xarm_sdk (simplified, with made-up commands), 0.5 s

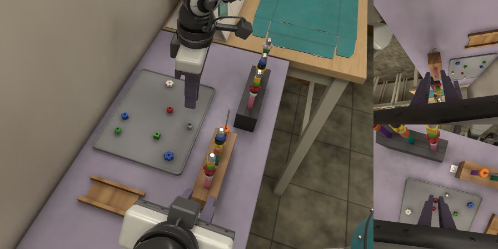R 462 -325 65, 0 0 -100, -4 100 0, 15. L 384 -72 111, -5 -70 -71, 100 -7 -1, 28. Base. Camera 355 151 605, 14 -59 -79, -96 -27 3
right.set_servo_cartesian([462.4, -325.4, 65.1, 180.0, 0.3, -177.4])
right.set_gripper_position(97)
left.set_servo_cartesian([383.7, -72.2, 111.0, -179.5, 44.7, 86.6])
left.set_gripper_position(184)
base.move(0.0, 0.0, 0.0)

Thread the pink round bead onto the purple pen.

right.set_servo_cartesian([413.1, -281.0, 149.0, 180.0, 0.0, -182.0])
right.set_gripper_position(0)
left.set_servo_cartesian([383.9, -72.1, 111.1, -179.5, 44.8, 86.6])
base.move(-0.1, 0.0, 0.0)
